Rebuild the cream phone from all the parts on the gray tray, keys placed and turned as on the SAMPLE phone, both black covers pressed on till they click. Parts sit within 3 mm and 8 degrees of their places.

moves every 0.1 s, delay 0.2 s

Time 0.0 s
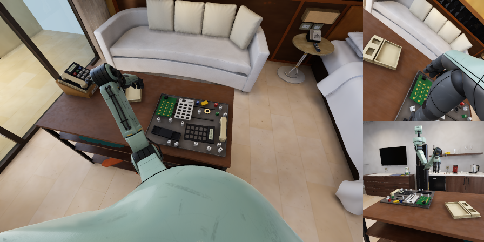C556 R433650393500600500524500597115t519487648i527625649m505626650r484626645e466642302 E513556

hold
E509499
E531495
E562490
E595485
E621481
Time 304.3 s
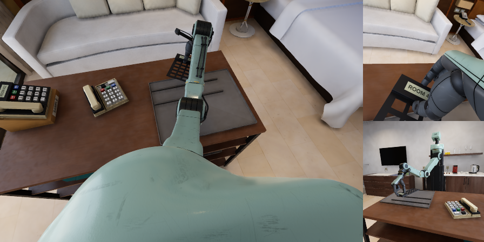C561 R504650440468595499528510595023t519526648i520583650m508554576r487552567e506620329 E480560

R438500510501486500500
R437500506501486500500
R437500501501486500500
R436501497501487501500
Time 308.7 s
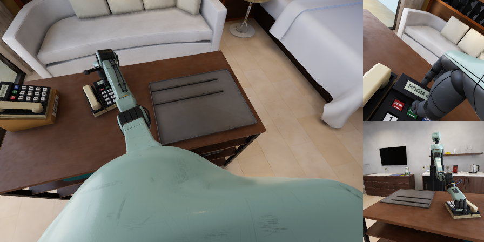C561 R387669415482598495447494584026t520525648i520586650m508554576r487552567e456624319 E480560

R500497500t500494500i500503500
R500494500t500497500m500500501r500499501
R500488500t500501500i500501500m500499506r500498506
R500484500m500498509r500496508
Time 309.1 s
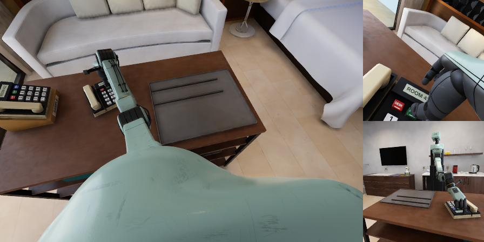C561 R387668415482598495447494584033t520520648i520589650m508554576r487552567e456624319 E480560

R500485500t499502500m500498509r500497508
R500490500m500500507r500499506
R500493500r500500504
R500494500m500501503r500501503
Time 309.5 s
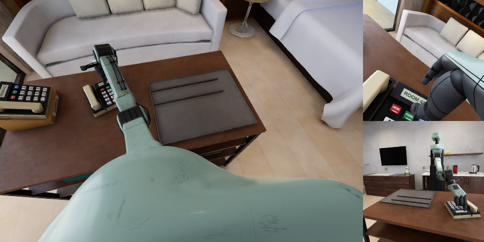C561 R387662415482598495447494584030t520521648i520590650m508551586r487548576e456623319 E480560

hold
hold
R500500500
hold
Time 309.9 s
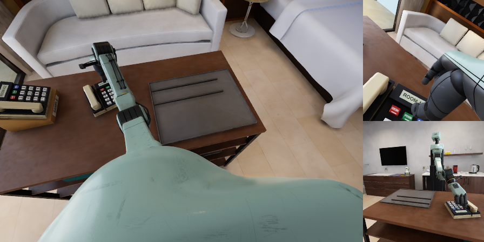C561 R387660415482598495447494584031t519522648i520590650m508552589r487549580e456623319 E480560

Ri500501500
Rt518509501i500509500m500499505r500499502
Rt548531493i501536496m498511536r500499519
Rt562556474i506564480m496562560r496531556
Rt545573454i511563471m498615536r492592555
Rt503575446i510537478m500613498r492617519
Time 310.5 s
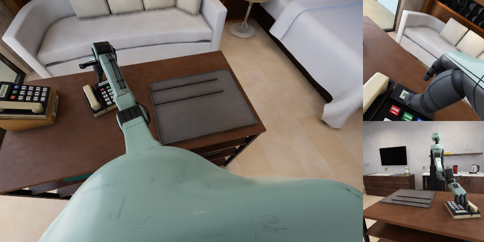C561 R387660415482598495447494584027t554539647i520614649m507555613r487546592e456623320 E480560

Rt485549464i509515488r495588485
Rt489522481i505508492
Rt493504499i499493507m499500500r499511490
Rt496485511i490457528m499450522r501479513
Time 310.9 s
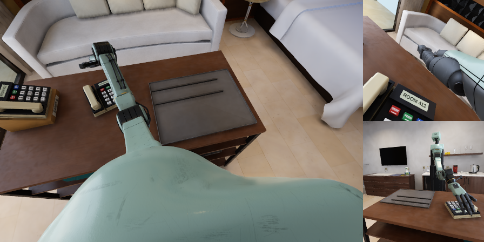C561 R387660415482598495447494584032t575620591i532665623m506677629r478664626e456622320 E480560

Rt486467517i489416533m500394505r505416516
Rt474451511i494406517m503387460r508386477
Rt463449496i499438502m503430445r508412445
Rt472464493i500473496m502479462r504465445
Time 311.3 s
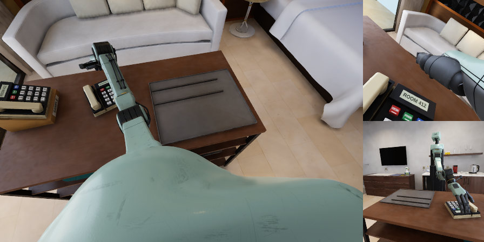C561 R387660415482598495447494584000t563600604i522607653m505595646r481610643e456623320 E480560

Rt483480493i500493498m501497489
Rt493495497i501495499m500499493r500500491
R500500499t496496498i501495499m500500494
R502499492503500498500i501495499
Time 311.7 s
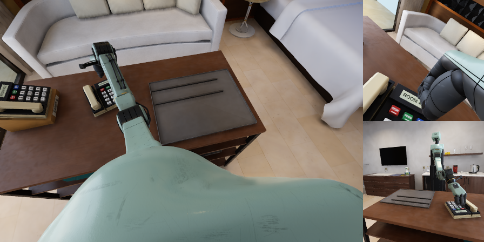C561 R387660415482598495447494584000t530556598i522563650m508552595r487548583e456623320 E480560

R505499483507500496500i500498499
R507503475510501496500i500498499
R508508470511501495500
R507515476509500495500i500501501
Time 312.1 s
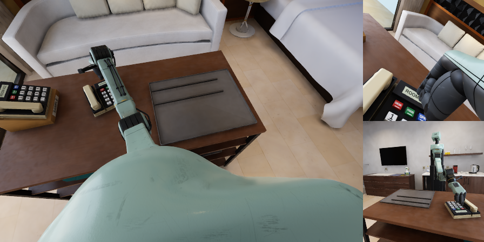C561 R389660410485599503447490584000t527553596i523557649m508553590r486549580e456628315 E480560

R504521486505500497500
R502521494502500499500i500501500
R501517498
R500512499i500499500
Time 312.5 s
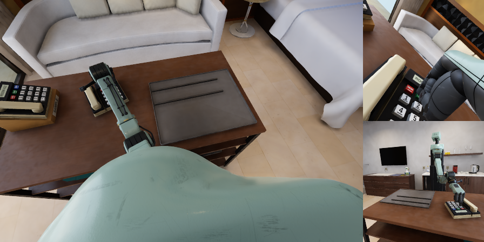C561 R391667402491599514447483583000t527553596i523558649m508552589r486549580e459641302 E480560

R500510499i500498500
R500509500i500499500
R500511500
R501516500i500501501
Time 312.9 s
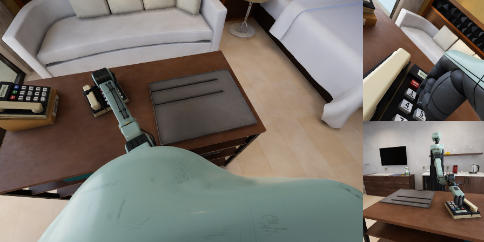C561 R391672402490598514447483583000t527553596i523557649m508552589r486549580e460643300 E480560

R501519499i500502501
R501520499i499503501
Ri499504501
R501512499
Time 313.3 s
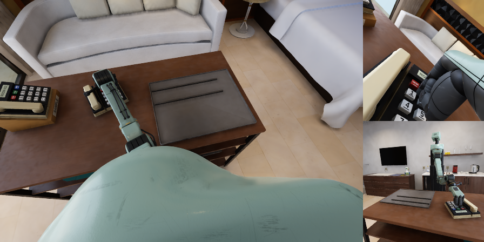C560 R390672403489598516447481582000t527553597i524555648m508552589r486549580e459643301 E480560

R501502499i499505502
R500491500i499505502
R500481500i499504501
R500482500i500499500
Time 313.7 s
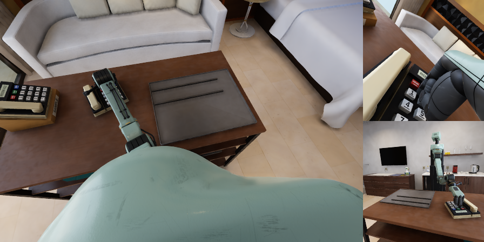C561 R391672402490599514447483583000t527553597i523558649m508552589r486549580e460643300 E480560

R500492500
R500500500500500499500i500499500
R500501500
R500499500
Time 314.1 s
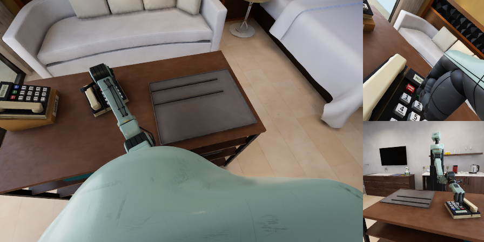C561 R391666402491599514447483583000t527553596i523558649m508552589r486549580e459642302 E480560

R500492500
R501484500
R505474502500501500500
R511467506500502500500
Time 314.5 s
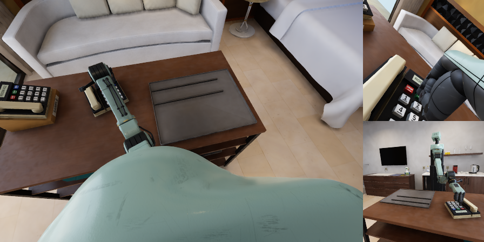C561 R391664402491599514446483583000t527553596i523557649m508552589r486549580e459641302 E480560

R523467512500504500500
R536472518499506500500
R544480523499508500500
R548490525500508500500
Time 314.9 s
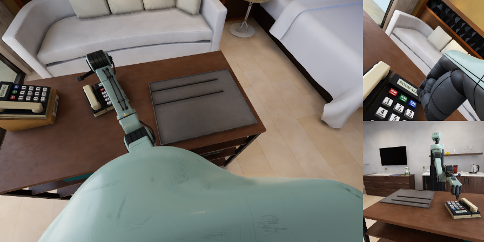C561 R399651406492599515451483585000t527553596i523557649m508552589r486549580e459639306 E480560

R545497523500508500500
R540499520500507499500
R533500517500506499500
R527500514500505500500
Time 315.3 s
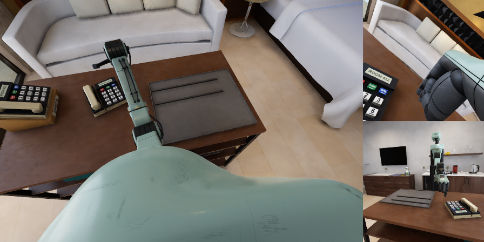C561 R419646416493599515461483591000t527553596i523557649m508552589r486549580e466637311 E480560

R521499510500504500500
R515499507
R508500504501501499500
hold
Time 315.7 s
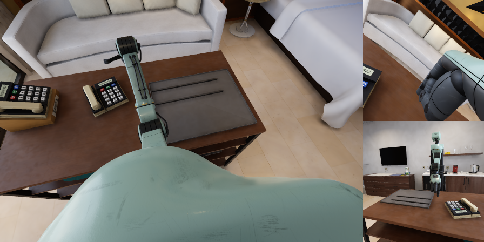C561 R431646421494599515468483593000t527553596i523557649m508552589r486549580e471636313 E480560

hold
hold
hold
Rt500501506i499508502
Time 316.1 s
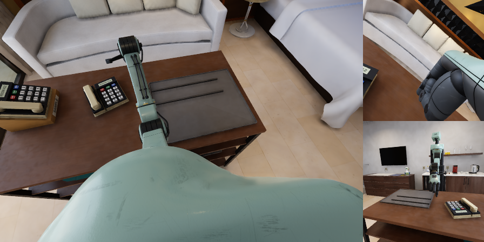C561 R432646422495599516468483593000t527553596i523557649m508552589r486549580e472636314 E480560

Rt498495528i497528505
Rt495470549i496546504
Rt493442544i497557499
Rt495441523i499542496
Rt498464503i500527494
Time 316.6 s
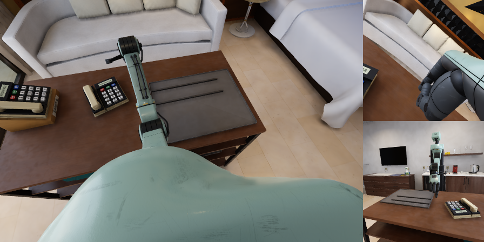C561 R432646422495599516468483593000t525547625i521580654m508552589r486549580e472636314 E480560

Rt499485498i500511497
hold
hold
Rt500499500
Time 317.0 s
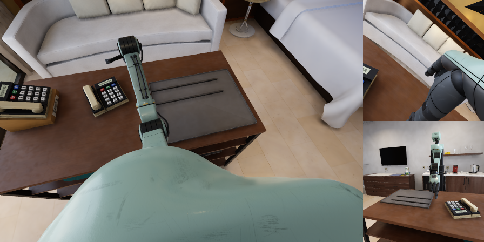C561 R432646422495599516468483593078t520490648i520621650m508552589r486549580e472636314 E480560

hold
hold
hold
hold
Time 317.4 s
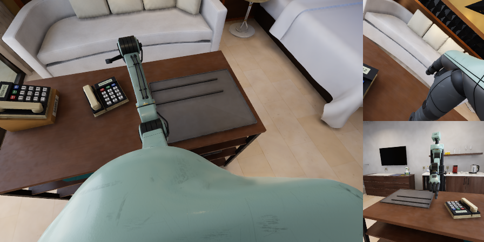C561 R432646422495599516468483593083t520487647i519625648m508552589r486549580e472636314 E480560

hold
hold
hold
hold
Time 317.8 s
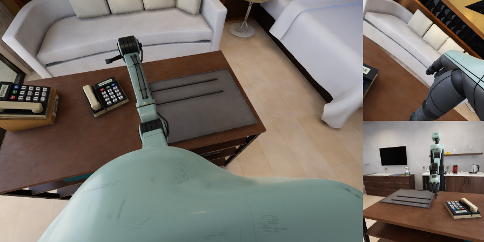C561 R432646422495599516468483593083t520487648i519625648m508552589r486549580e472636314 E480560

hold
hold
hold
hold
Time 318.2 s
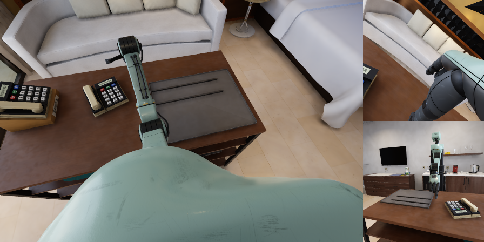C561 R432646422495599516468483593083t520487648i519625648m508552589r486549580e472636314 E480560

done
